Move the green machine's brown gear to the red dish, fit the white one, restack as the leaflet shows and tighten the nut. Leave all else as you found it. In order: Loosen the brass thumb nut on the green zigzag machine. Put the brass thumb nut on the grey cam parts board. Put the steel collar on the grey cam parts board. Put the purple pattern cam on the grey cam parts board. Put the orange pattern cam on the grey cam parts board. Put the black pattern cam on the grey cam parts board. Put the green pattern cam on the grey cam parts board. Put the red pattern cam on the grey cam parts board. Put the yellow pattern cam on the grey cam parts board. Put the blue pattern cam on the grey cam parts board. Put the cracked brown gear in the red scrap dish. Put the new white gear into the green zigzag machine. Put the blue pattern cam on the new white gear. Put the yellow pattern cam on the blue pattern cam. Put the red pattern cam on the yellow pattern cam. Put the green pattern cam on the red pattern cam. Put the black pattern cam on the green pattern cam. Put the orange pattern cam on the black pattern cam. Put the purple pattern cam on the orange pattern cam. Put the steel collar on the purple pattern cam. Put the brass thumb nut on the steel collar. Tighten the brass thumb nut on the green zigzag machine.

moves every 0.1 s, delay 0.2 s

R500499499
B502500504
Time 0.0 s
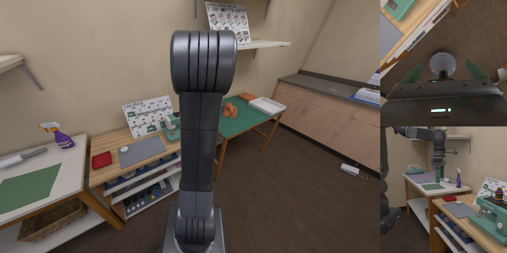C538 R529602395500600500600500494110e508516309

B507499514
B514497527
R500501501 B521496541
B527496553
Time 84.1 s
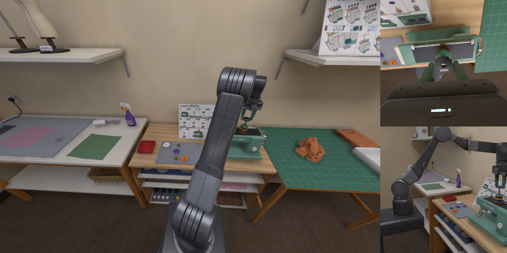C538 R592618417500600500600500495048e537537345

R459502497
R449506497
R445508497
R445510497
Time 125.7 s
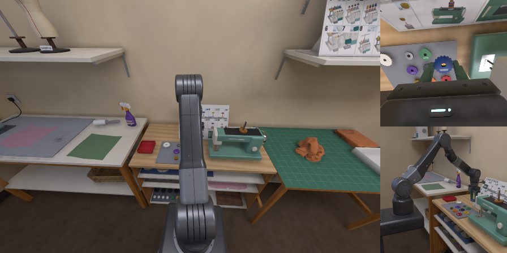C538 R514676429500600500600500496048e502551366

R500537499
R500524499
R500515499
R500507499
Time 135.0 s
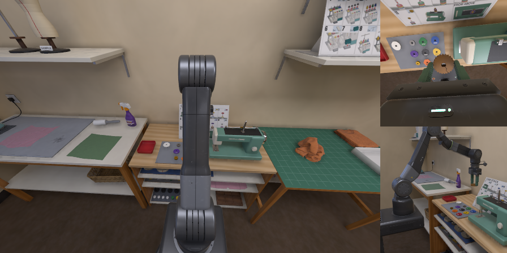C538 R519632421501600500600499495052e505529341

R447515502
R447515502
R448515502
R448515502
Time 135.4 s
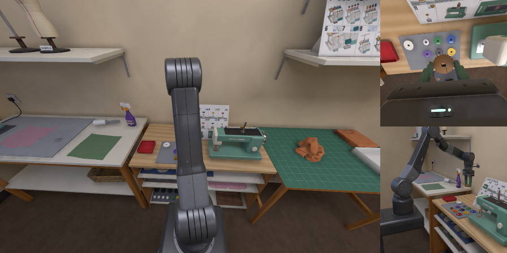C538 R496639422501600500600499495052e495532344

R448514502
R448514502
R448515502
R448515502
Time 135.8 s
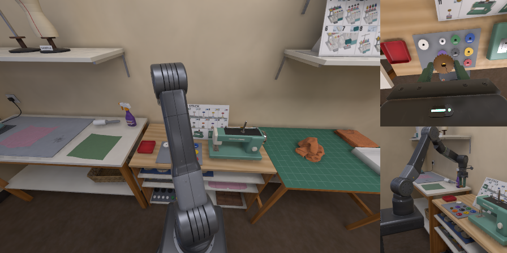C538 R476645423501600500600499495052e487535346

R449515502
R449514502
R448515502
R448515502
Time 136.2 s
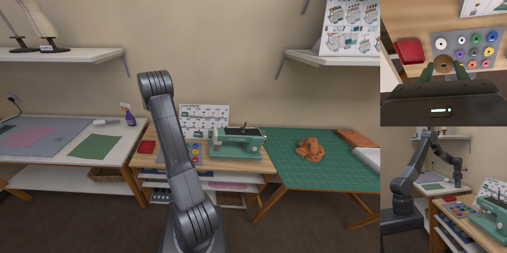C538 R454652425501600500600499495052e475541349

R449515502500500501506
R452516501
R456519501
R462526501
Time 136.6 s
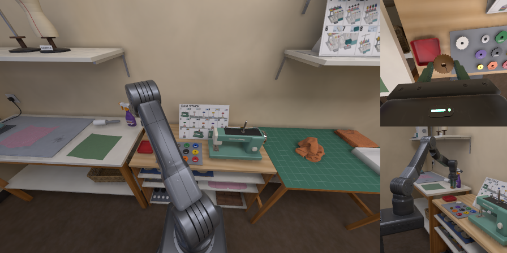C538 R429660426500600500600500495053e460553353

R469533501
R480537501
R489535500
R496524499
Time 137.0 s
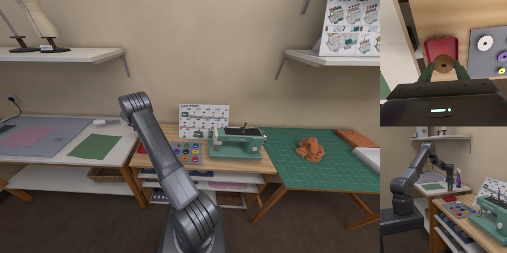C538 R415674426500600499600500495053e450565356

R500513499
R501505499
hold
hold
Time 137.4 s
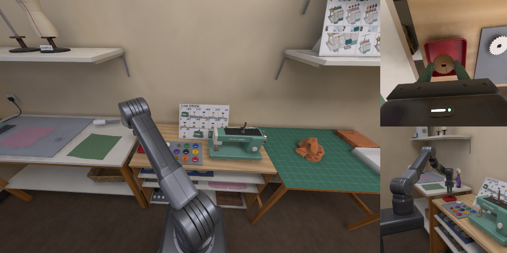C538 R414681426500600500600500495053e448570358

hold
hold
R502499499
R503499499
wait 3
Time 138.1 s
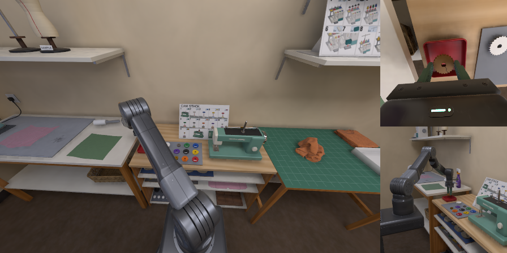C538 R414682426500600500600500495053e448570358

R503503497
R506508494
R506513495
R505517496
R502518498
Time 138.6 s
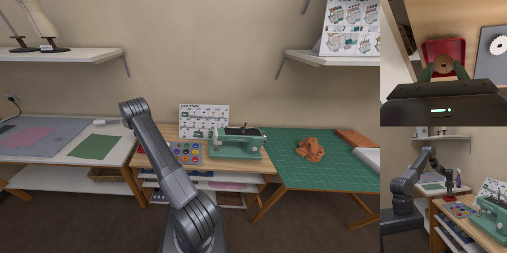C538 R416684425500600500600500495053e448570359

R501517498
R501513499
R501507499
R501503499
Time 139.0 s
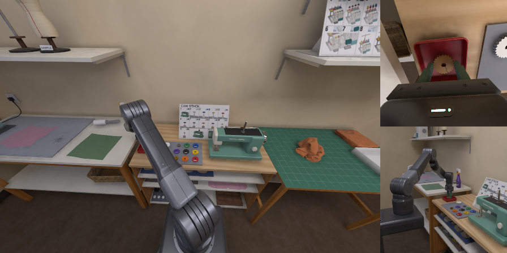C538 R416691424500600500600500495053e447574360

hold
hold
R501500499500500500513
hold
hold
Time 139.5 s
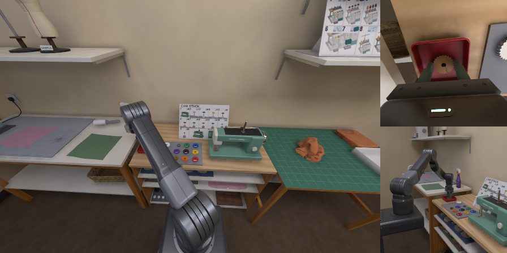C538 R416693425500600500600500495053e447575361

hold
hold
hold
R500494499
R500487499
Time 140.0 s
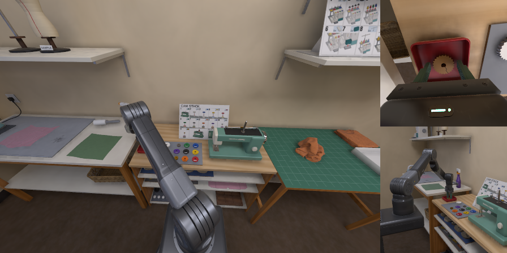C538 R416694424500600500600500495066e447575361

R502479499500500500503
R503474500
R508475501
R516481501500499500500
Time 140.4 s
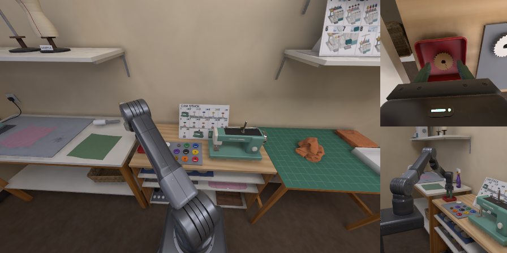C538 R417686425500600500600500495066e449570359

R525488502500498500500
R532494504500497500500
R540498505500497500500
R546499506500497500500
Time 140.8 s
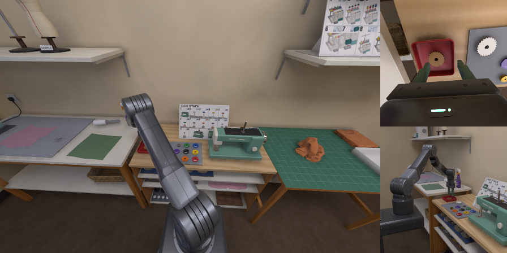C538 R426681426500600500600500498069e455564359

R547499506501497500500
R544499505500497499500
R536501504500497499500
R529506503500498500500
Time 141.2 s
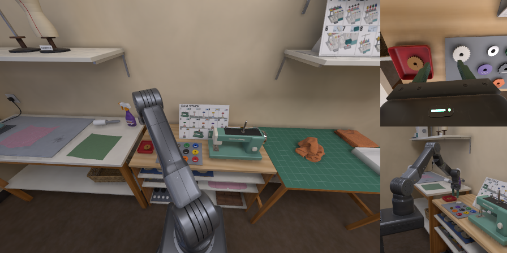C538 R445681429500600500600500502069e464560362

R520511502500498500500
R511515501
R504512500
R502505500
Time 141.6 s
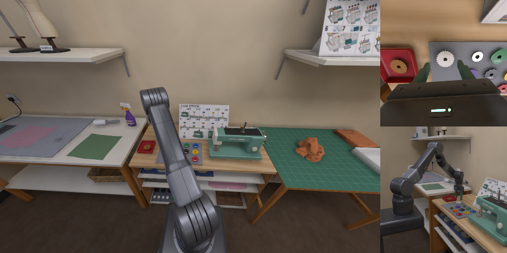C538 R454684430500600500600500505069e468561364

hold
hold
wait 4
R501502498500505500500
R501505498500509500500
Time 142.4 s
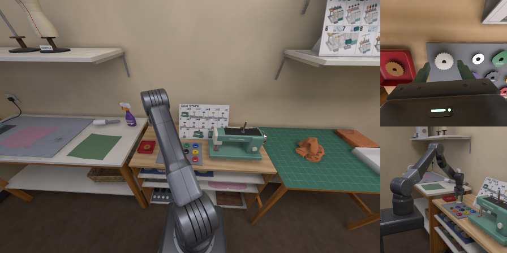C538 R454687431500600500600500505069e468563366

R502509498500507500500
R502510498
R501508499
R500505499
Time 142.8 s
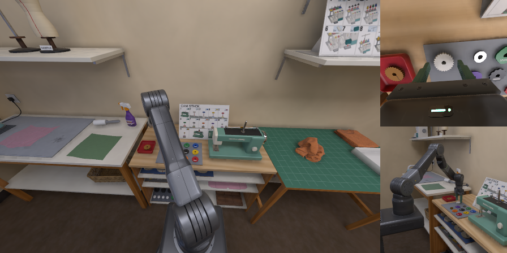C538 R455691430500600500600500496069e467565367

R500503499
hold
hold
R501498499501500500460
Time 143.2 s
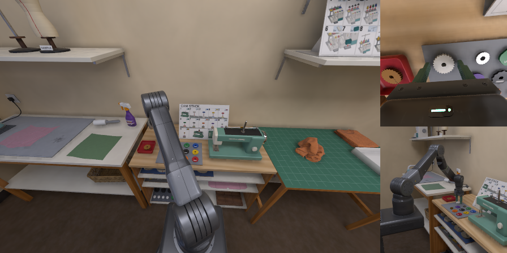C538 R455693430500600500600500496069e467566368

R501498499501500500460
R501499499500500501460
hold
hold
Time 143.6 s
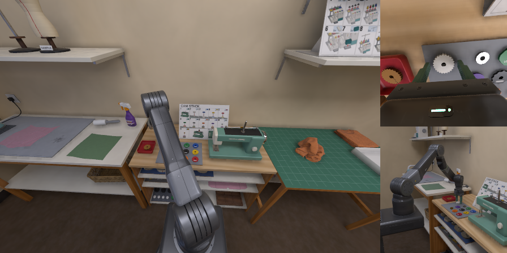C538 R455692430500600500600500496069e467566368

R501499499500500500460
R501499499500500500490
R501499499500500500490
R500499500500500500490
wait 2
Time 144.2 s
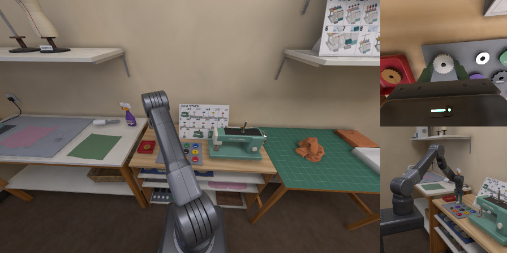C538 R455692430500600500600500496052e467566368

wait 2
R501489499
R501478499
R501463499
R502453499
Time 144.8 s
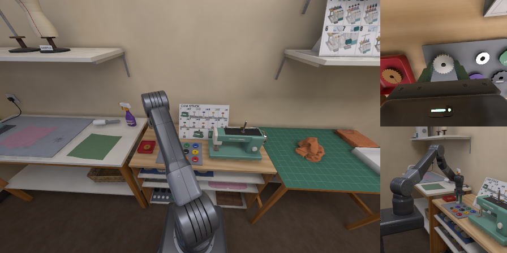C538 R455690430500600500600500496052e468563366

R507447498
R513446498
R521449497
R528453496
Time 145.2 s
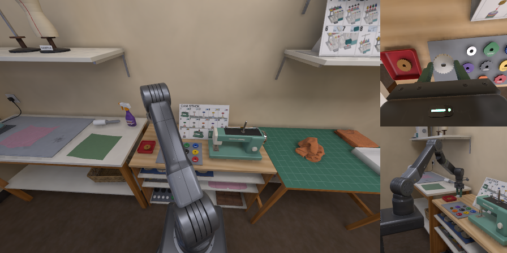C538 R457670430500600500600500496052e473551358

R537459496
R543466495
R548473494
R551478494
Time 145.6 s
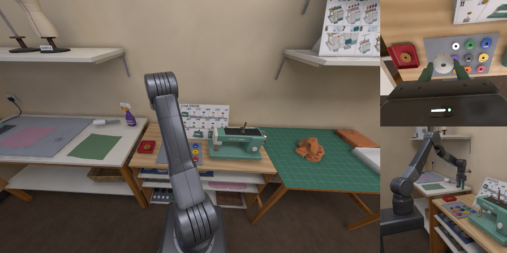C538 R467652429500600500600500496052e480542353

R553481494
R553483495
R553483494
R553483494
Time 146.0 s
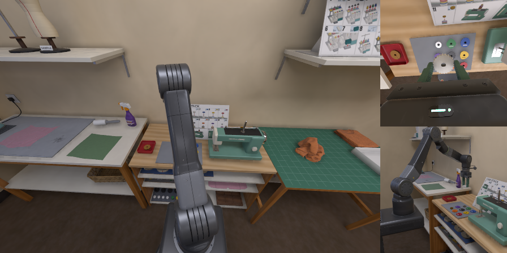C538 R489643427499600500600501496052e492535348

R553483494
R553483494
R553483494
R552483494
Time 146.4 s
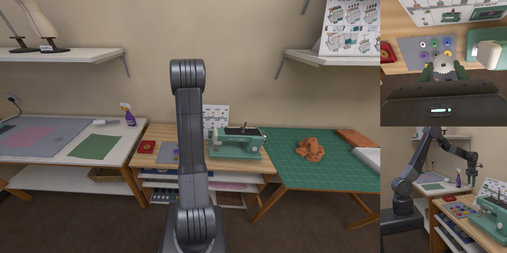C538 R511636425499600500600501496052e502532345

R552483494
R552482494
R552483494
R553483494
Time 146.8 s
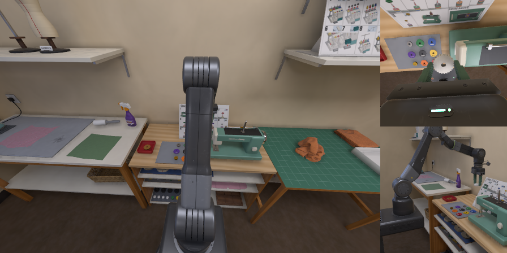C538 R537628423499600500600501496052e514530342

R553483494
R552483494
R552484494
R552486494
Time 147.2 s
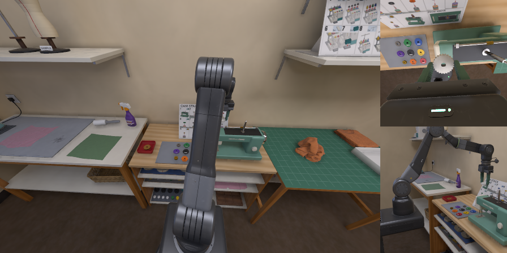C538 R557621421499600500600501496052e521531341

R552489494
R550492494
R540496495
R529499496
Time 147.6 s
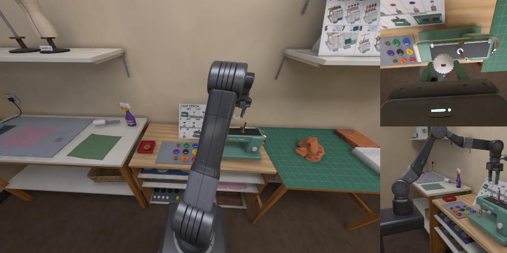C538 R582615419499600500600501496052e534535344

R516504498
R507508498
R502506499
R500502499
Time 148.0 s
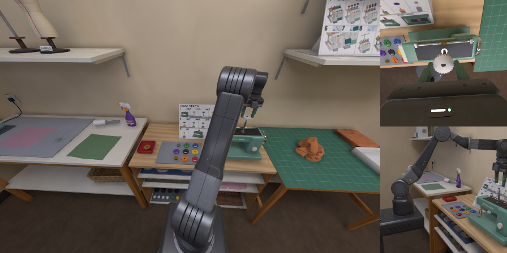C538 R593615417499600500600501496052e538538345

hold
hold
hold
hold
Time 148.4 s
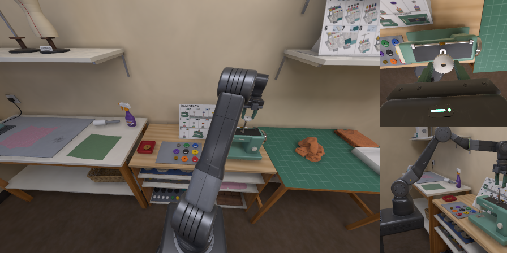C538 R594617417500600500600500496052e539538346

R497499499
hold
R497499500
hold
R499499499
hold
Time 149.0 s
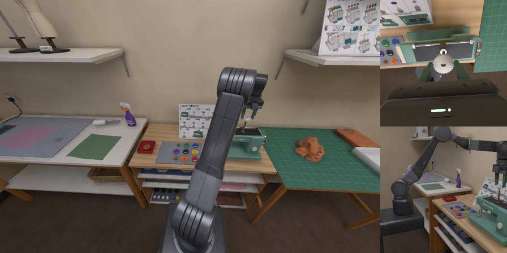C538 R593618418500600500600500496052e539538346

R499502498
R499508498
R499512497
R499512498
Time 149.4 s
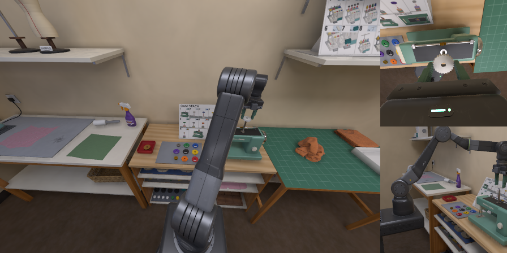C538 R594619417500600500600500496052e539538346

R499511499
R499514499
R499520499
R499526499
